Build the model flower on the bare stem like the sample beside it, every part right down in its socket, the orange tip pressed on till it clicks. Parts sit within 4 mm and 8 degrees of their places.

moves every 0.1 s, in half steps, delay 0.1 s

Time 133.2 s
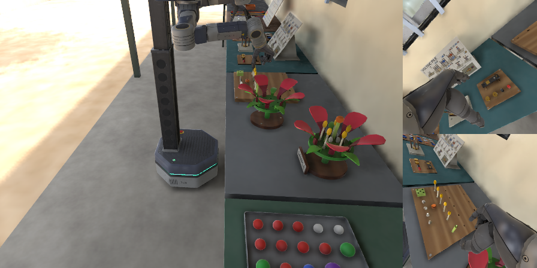C535 R573618568488598517582500558034t515513624i515580626m507544574r490541564l478539559e483573527 L570603740499600500400499509096t515512623i521394624m504394625r487393622l472396602e561554674

R484502632493460493500e562498503
R485516631494460492500e570506507
R483536629494460492500e580514514
R483560629496460493500e590526524
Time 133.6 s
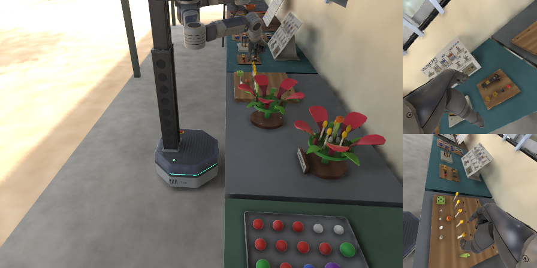C535 R569621599490599507557500582034t515513624i515580626m507544574r490541565l478539560e501574529 L570603740499600500400499509096t515512623i521394624m504394625r487393622l472396602e561554674

R483576629497460492500e595540536
R483584629497460489500e598542547
R483588627497462489500e597546560
R484590617498464490500e587552568
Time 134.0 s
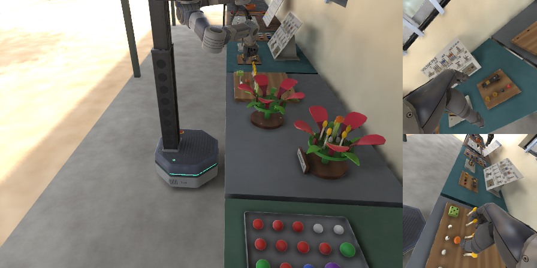C535 R566635624494600502533500594034t515513624i515580626m507544574r490541565l478539560e517580535 L570603740499600500400500509096t515512623i521394624m504394625r487393622l472396602e561554674

R485588601500468492500e570550568
R491580568501480493500
R496568537500490494500
R499544513500496497500
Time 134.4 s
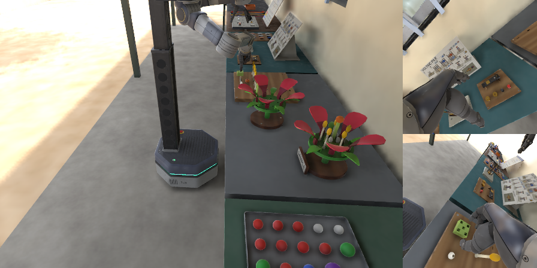C535 R563656646500600500510500600034t515513624i515580626m507544574r490541565l478539560e532592551 L570603740499600500400499509096t515512623i521394624m504394625r487393622l472396602e561554674

R499522501
hold
hold
hold
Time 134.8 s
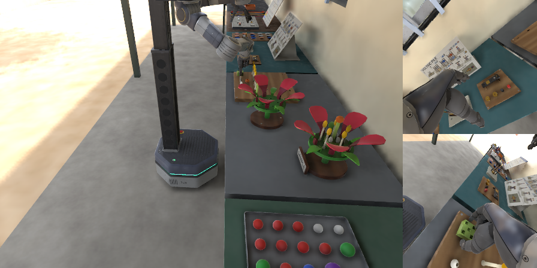C535 R563661647500600500508500600034t515513624i515580626m507544574r490541565l478539560e532594552 L570603740499600500400500509096t515512623i521394624m504394625r487393622l472396602e561554674

hold
hold
R499500499
hold
R499500499
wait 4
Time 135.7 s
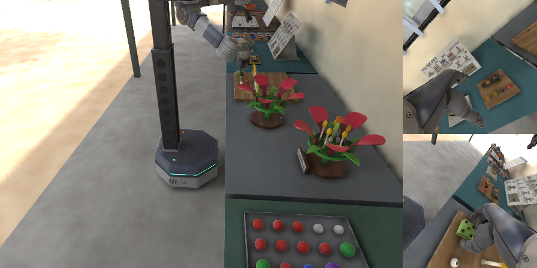C535 R564661646500600500509500600034t515513624i515580626m507544574r490541565l478539560e532594552 L570603740499600500400499509096t515512623i521394624m504394625r487393622l472396602e561554674

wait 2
R497500500t500505500i500495500
hold
R497500500t500505500i500495500
Rt500504500i500494500
Rt500504500i500494500
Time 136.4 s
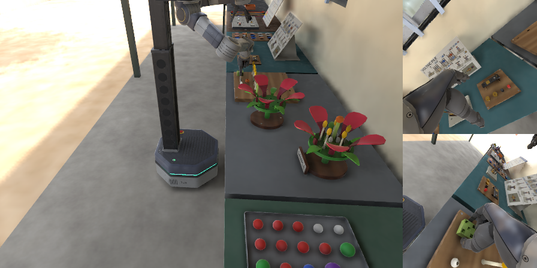C535 R563661646500600500509500600026t515518624i515575626m507544574r490541565l478539560e532594552 L570603740499600500400499509096t515512623i521394624m504394625r487393622l472396602e561554674

Rt500504500i500494500
Rt500502499i500497499
Rt500506499i501493498m500500499r500500499l501501499
Rt500510498i501489497m500500497r500500497l501500497
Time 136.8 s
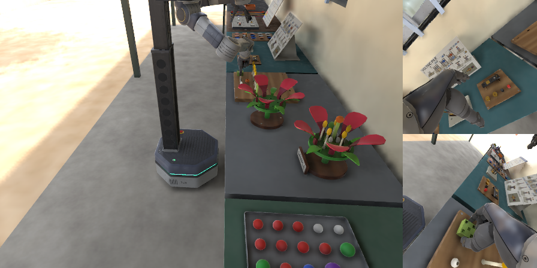C535 R563661646500600500509500600023t515519624i515571626m507544574r490541565l478539560e532594551 L570603740499600500400499509096t515512623i521394624m504394625r487393622l472396602e561554674

Rt500512498i501488498l501500497
R497490500t501512498m500500497r500500497l501500497
R497478500m500500497r500500497l501501497
R499452499m500500497e510470493
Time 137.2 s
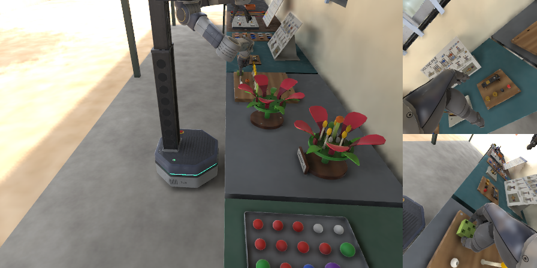C535 R563659646500600500509500600022t515520624i515570626m507544570r490541561l479539555e532593551 L570603740499600500400499509096t515512623i521394624m504394625r487393622l472396602e561554674

R500428494500502500500m500500497r500500497l500500498
R501414479500508500500m500500497l500500498
R503410456500516500500m500500497r500501497l500500498
R507408422500526500500e445448441
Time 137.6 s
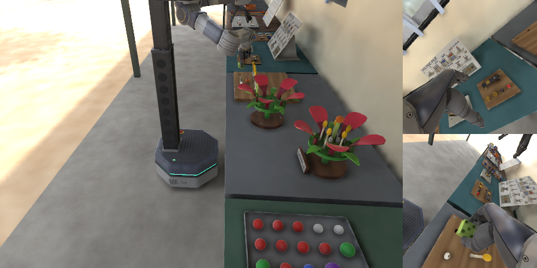C535 R564644643501600500513500599022t515520624i515570626m507544566r490541559l479540553e532586548 L570603740499600500400499509096t515512623i521394624m504394625r487393622l472396602e561554674

R509408394500536500500m500501497l500501499e421444435
R511408379500542500500r499501499e403448437
R512410375499544501500e399448447
R514414374499544501500e401452460
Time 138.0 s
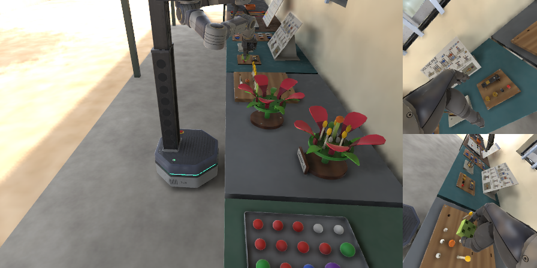C535 R567624620501600500540499592023t515520624i514570626m507545563r490542557l479541552e515575534 L570603740499600500400499509096t515512623i521394624m504394625r487393622l472396602e561554674

R514422376500544500500r500501499l500501499e406462472 Le499496499
R514444376500544500500e413476485
R515470375499544501500e422486490
R515490375499544501500e435496497
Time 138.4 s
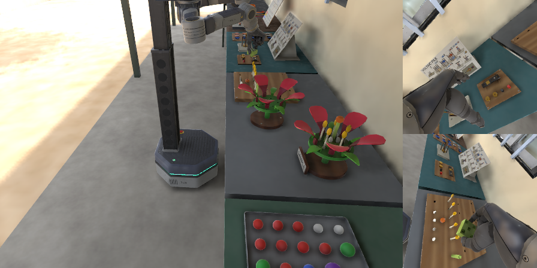C535 R570610592501600500568500573023t515520624i514570626m507545563r490543556l478542551e493567527 L570603740500600500400500509096t515512623i521394624m504394625r487393622l472396602e561553674

R515496375500544500500e442498501
R515498375500544500500e452496502
R514502376500544500500e462498503
R514506376499542499500e470498502
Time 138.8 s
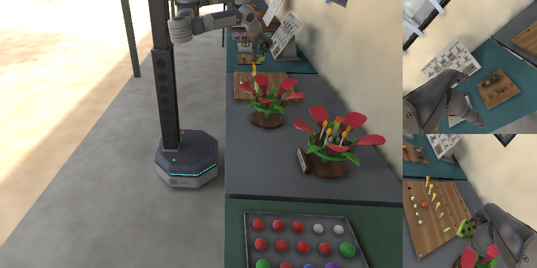C535 R574609564500600500588500547023t515520624i514570626m507545563r490543556l478542551e479566527 L570603740499600500400499509096t515512623i521394624m504394625r487393622l472396602e561553674

R514512376497542500500e485498502
R512532375499544501500e490510502
R513554378499544499500e499520501
R511576388499540499500e504530501
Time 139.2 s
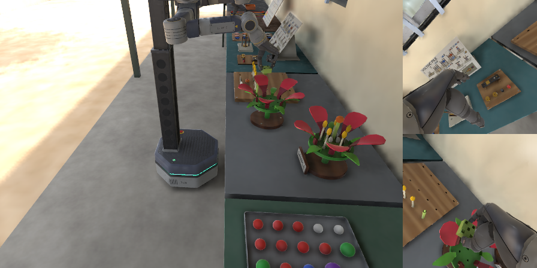C535 R577614536500600500599500516023t515520624i514570626m507545563r490543556l478542551e475567527 L570603740500600500400500509096t515512623i521394624m504394625r487393622l472396602e561553674

R511584403497536500500e513536501
R507578433497526500500e517536502
R506566464499514499500e513534504
R502544489e509522503
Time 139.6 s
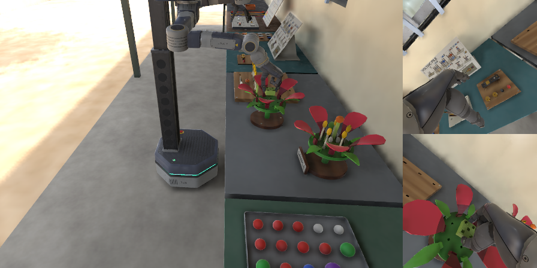C535 R580632517500600500600500492023t515520624i514570626m507545563r490543556l478542551e476574528 L570603739499600500400500509096t515512623i521394624m504394625r487393622l472396602e561553674

R499522501
hold
hold
hold
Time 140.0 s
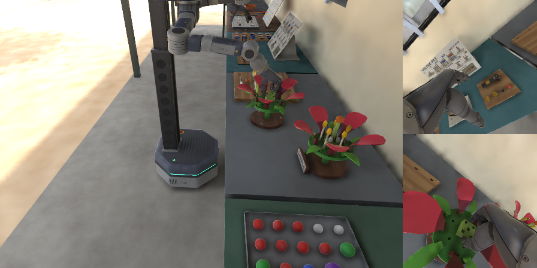C535 R580636516500600500600500491023t515520624i514570626m507545563r490543556l478542551e477577528 L570603740499600500400499509096t515512623i521394624m504394625r487393622l472396602e561553674

R499498501
Rt499511498i502488497
hold
hold
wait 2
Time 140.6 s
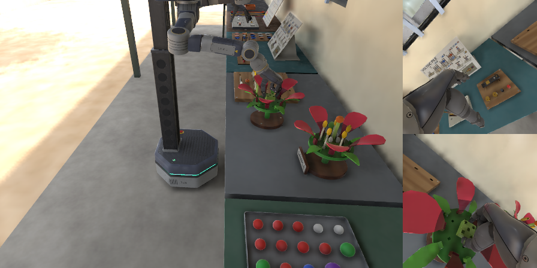C535 R580637516500600500600500492023t514520624i515570625m507545563r490543556l478542551e477577528 L570603740499600500400499509096t515512623i521394624m504394625r487393622l472396602e561553674

Rt502512498i502489498
hold
R499498504
hold
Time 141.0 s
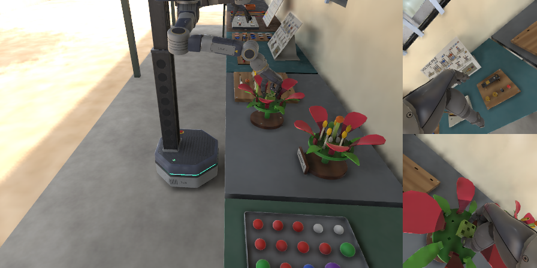C535 R580637516500600500600500492023t515520624i516570626m507545563r490543556l478542551e477577528 L570603740499600500400499509096t515512623i521394624m504394625r487393622l472396602e561553674

hold
R497496503
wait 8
R499498504
R502498504t503512498
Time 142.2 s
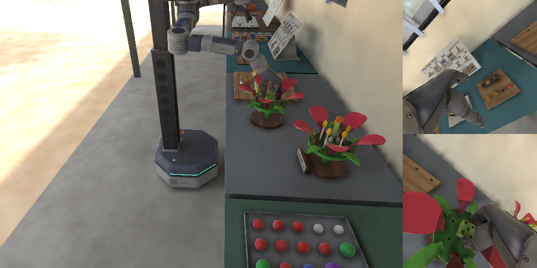C535 R580636517500600500600500492023t515520624i516570626m507545563r490543556l478542551e477577528 L570603740499600500400499509096t515512623i521394624m504394625r487393622l472396602e561553674

R502502504
R500506500
R497506500501504499500
R496506502503506497500
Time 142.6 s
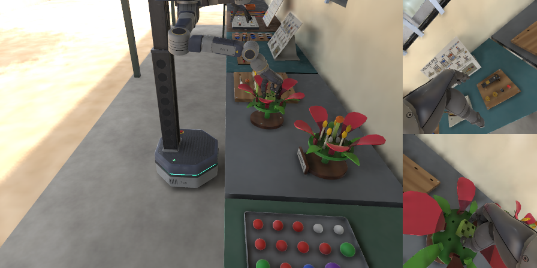C535 R580637516500600500600500491023t516520624i516570626m507545563r490543556l478542551e477578528 L570603740499600500400499509096t515512623i521394624m504394625r487393622l472396602e561553674

R497506503503504497500
R497506503
hold
hold
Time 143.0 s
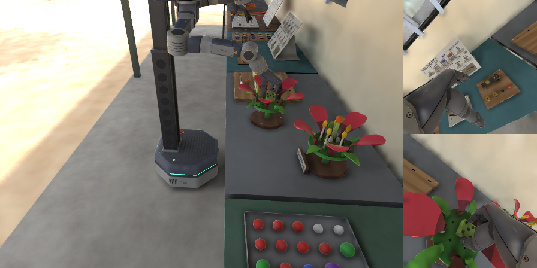C535 R580637516502600501599498489023t516520624i516570626m507545563r490543556l478542551e476579528 L570603740500600500400500509096t515512623i521394624m504394625r487393622l472396602e561553674

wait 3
R497504503
R497500503
R497496503
R497492503
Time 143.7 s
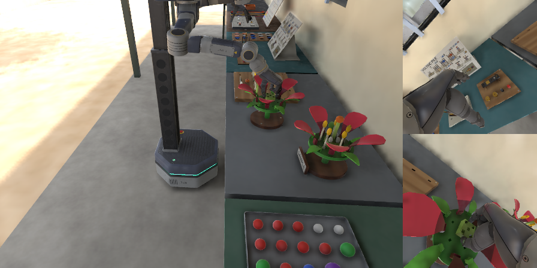C535 R580637517502600501599498489023t516520624i516570626m507545563r490543556l478542551e476579528 L570603740499600500400499509096t515512623i521394624m504394625r487393622l472396602e561553674

R497490503
hold
R497494503
hold
